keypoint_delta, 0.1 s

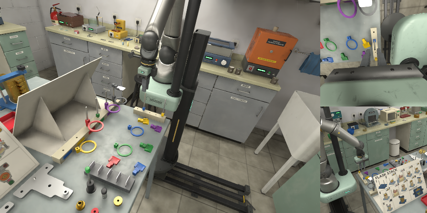R -15 417 719, 0 100 0, 32 0 95, 18. Base. Camera 591, 8 58 81, 99 -14 0

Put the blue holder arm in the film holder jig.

R504505502501500501501500501 B500500500
